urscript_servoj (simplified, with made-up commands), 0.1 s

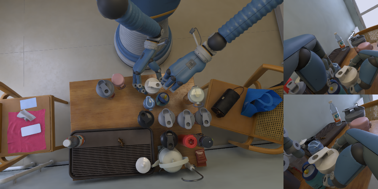R joints 112 -11 36 117 50 87 50, 653 -35 101, 77 31 -56, 37 -93 0, 73, tips 26 25 198, 37 123 199, 7 124 199, -22 118 194. L joints 127 32 33 116 -53 17 -12, 661 24 223, 24 -40 -89, -55 70 -46, 0, tips 37 -71 129, 32 -78 199, 10 -70 119, -18 -64 107. Torso joints 220. Camera 884 -137 1205, -17 3 -98, 10 99 2
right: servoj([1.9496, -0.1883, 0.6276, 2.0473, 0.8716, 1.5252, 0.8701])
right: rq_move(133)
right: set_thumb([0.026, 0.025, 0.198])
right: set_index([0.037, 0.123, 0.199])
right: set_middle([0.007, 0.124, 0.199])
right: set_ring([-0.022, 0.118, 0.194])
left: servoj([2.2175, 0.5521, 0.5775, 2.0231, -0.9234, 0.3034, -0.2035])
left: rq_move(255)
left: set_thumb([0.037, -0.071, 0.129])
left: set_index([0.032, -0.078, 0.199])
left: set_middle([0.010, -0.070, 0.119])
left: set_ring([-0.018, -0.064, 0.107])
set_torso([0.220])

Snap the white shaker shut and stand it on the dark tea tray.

right: servoj([2.0327, -0.1528, 0.6693, 2.1248, 0.9058, 1.5294, 0.8538])
right: rq_move(158)
right: set_thumb([0.028, 0.048, 0.194])
right: set_index([0.037, 0.108, 0.197])
right: set_middle([0.007, 0.115, 0.197])
left: servoj([2.0897, 0.7798, 0.5665, 2.0816, -1.2412, 0.4869, -0.1539])
left: set_index([0.032, -0.077, 0.199])
